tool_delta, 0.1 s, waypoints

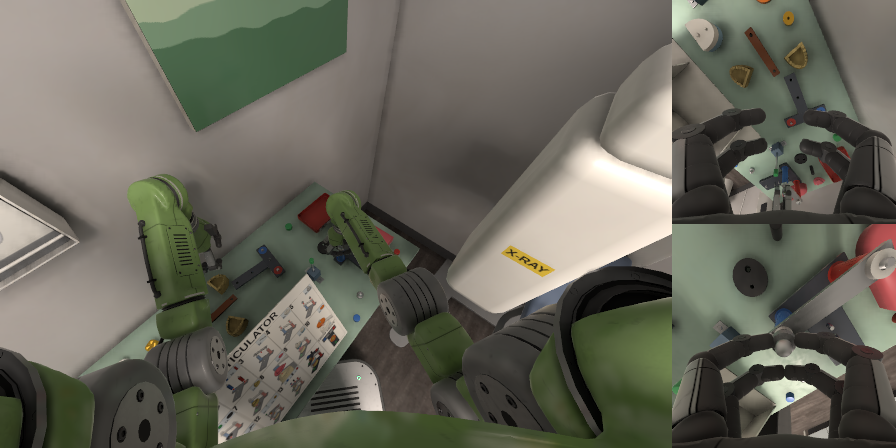R 21 770 411, 0 100 0, 98 0 18, 18, tips 18 -16 131, 18 18 131, -18 7 126, -18 -7 126. L -339 613 308, 0 100 0, -27 0 96, 37, tips 18 26 130, 18 -26 131, -18 -26 130, -18 26 130. Base. Head -7 56. Camera 1677, 0 83 56, 100 0 0

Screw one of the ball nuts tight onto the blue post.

R501496500501500534486t500508495i496490495m500500501r500499500 L500499501500500500499t500499499i500501499m500501500r500499500 B500500500 E502500
